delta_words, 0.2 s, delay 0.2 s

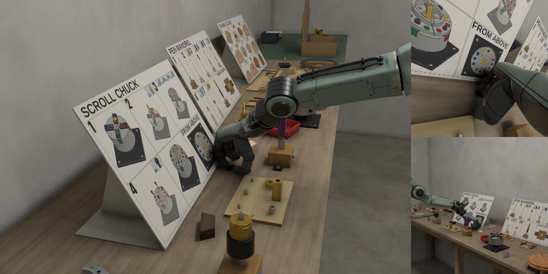R 57 470 910, -4 100 5, -63 -6 77, 11, tips 22 35 129, 23 77 131, 8 53 89, -14 48 79. Base. Camera 468, -1 38 92, 100 2 0

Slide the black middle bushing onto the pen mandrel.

R down 2 close 5t500504500i500497499m499500500r500500500 B500500500
